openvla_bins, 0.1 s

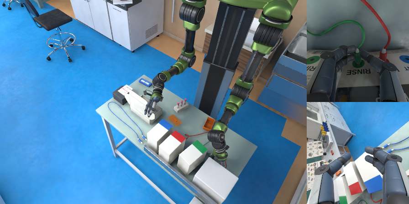R -30 74 1308, -40 92 6, -26 -17 95, 30, tips 0 -24 145, 12 24 147, -12 23 147. L 397 392 1350, -4 66 75, 59 62 -52, 7, tips 0 12 143, 12 -11 145, -12 -12 146. Base. Camera 2206, 0 -64 -77

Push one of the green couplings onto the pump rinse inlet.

128 128 128 128 128 128 62 128 128 128 128 128 128 128 128 128 127 129 127 128 128 128 0 128 128 128 128 128 128 128 128 128 128 128 128
